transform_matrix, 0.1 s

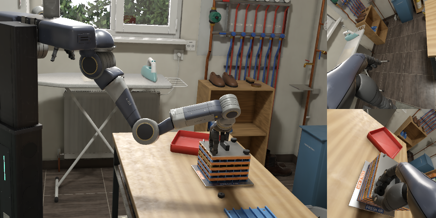R 401 -528 143, 0 0 -100, 71 70 0, 18, tips 19 29 124, 23 62 125, 6 62 125, -10 41 58, -21 40 53. L 336 357 363, 0 0 -100, -100 0 0, 96, tips 15 12 123, 21 -106 124, 4 -106 125, -13 -107 122, -28 -104 102. Base. Camera -905 -1400 746, 72 63 -28, 67 -74 6
right matrix: -0.703 0.711 -0.004 0.401 0.711 0.703 -0.001 -0.528 0.002 -0.003 -1.000 0.143; gripper: 0.018; thumb: 0.019 0.029 0.124; index: 0.023 0.062 0.125; middle: 0.006 0.062 0.125; ring: -0.010 0.041 0.058; little: -0.021 0.040 0.053
left matrix: 0.001 -1.000 -0.002 0.336 -1.000 -0.001 -0.002 0.357 0.002 0.002 -1.000 0.363; gripper: 0.096; thumb: 0.015 0.012 0.123; index: 0.021 -0.106 0.124; middle: 0.004 -0.106 0.125; ring: -0.013 -0.107 0.122; little: -0.028 -0.104 0.102
base: 0.000 0.000 0.000

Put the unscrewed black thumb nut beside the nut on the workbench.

right matrix: -0.704 0.710 -0.004 0.401 0.710 0.704 -0.001 -0.528 0.002 -0.003 -1.000 0.145; gripper: 0.003; thumb: 0.013 0.037 0.122; index: 0.022 0.056 0.123; middle: 0.006 0.059 0.123; little: -0.021 0.040 0.052
left matrix: 0.001 -1.000 -0.001 0.336 -1.000 -0.001 -0.002 0.357 0.002 0.001 -1.000 0.364
